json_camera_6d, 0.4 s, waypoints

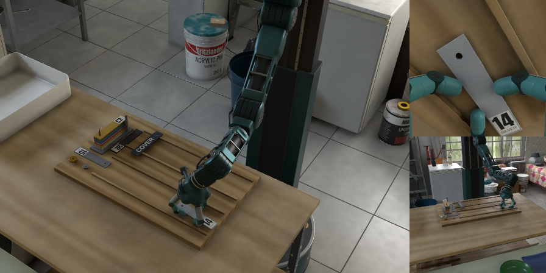R -38 254 1744, -3 77 64, 99 13 -11, 42, tips 0 -29 136, 26 15 136, -25 14 136. Base. Camera 1326, 3 -77 -64
{"arm": {"position": [-0.038, 0.254, 1.744], "rotation": [0.163, -0.624, 0.765, 0.986, 0.126, -0.107], "gripper": 0.042, "thumb": [0.000, -0.029, 0.136], "index": [0.026, 0.015, 0.136], "middle": [-0.025, 0.014, 0.136]}, "base": [0.000, 0.000, 0.000]}

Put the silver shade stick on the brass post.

{"arm": {"position": [-0.037, 0.229, 1.723], "rotation": [0.161, -0.624, 0.765, 0.986, 0.125, -0.105], "gripper": 0.026, "thumb": [0.000, -0.027, 0.135], "index": [0.019, 0.011, 0.134], "middle": [-0.019, 0.011, 0.134]}, "base": [0.000, 0.000, 0.000]}
